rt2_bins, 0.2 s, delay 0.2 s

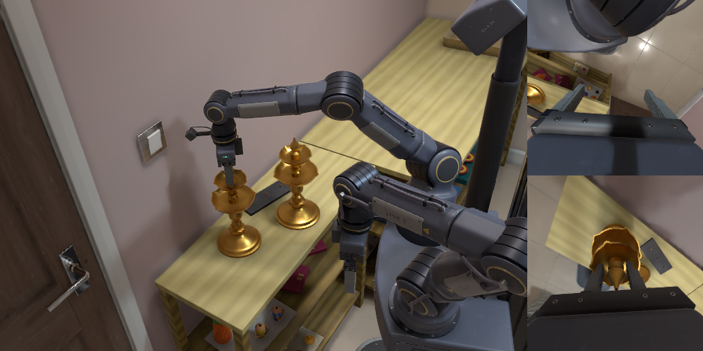R 599 -118 1045, 0 0 -100, 31 -95 0, 40. L 221 200 1102, 0 0 -100, 0 100 0, 110. Base. Camera 157 971 1970, 24 -74 -62, -97 -24 -7

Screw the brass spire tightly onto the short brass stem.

0 127 128 128 128 128 209 163 128 128 128 128 128 128 0 128 128 128
